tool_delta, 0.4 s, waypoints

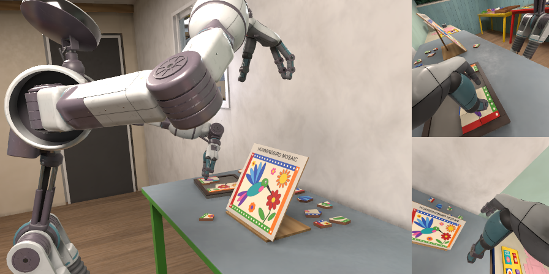R 179 -8 1054, 0 100 0, 97 0 24, 119, tips 21 -14 152, 30 130 154, 6 130 155. L -34 476 1718, -33 94 -9, -18 3 98, 31, tips 21 -23 153, 22 -94 155, 8 -54 93. Base. Camera 538, -1 16 99, 100 6 0

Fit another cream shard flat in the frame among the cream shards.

R500500500 L512494494498499504493t500495500i500505500m500500500 B500500500
